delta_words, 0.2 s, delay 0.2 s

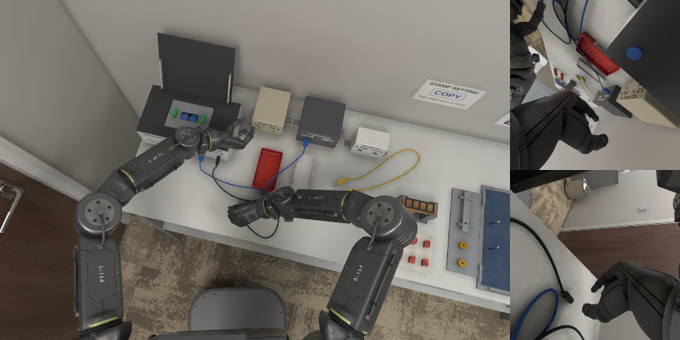R -54 1104 225, -49 74 46, -71 -4 -70, 12, tips 12 22 104, 13 57 105, 6 36 62, -9 34 55, -18 33 50. L -15 978 454, 60 9 79, -65 -52 56, 14, tips 13 -21 104, 13 -58 106, 5 -36 62, -8 -34 55, -18 -33 50. Base. Camera 1159, 1 95 31, 100 -1 0

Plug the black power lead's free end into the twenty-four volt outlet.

R right 1 down 16 away 3 ccw 13 open 1t500500500i500500500m500500500r500500500l500500500 L right 0t500500500i500500500m500500500r500500499l500500499 B500500500
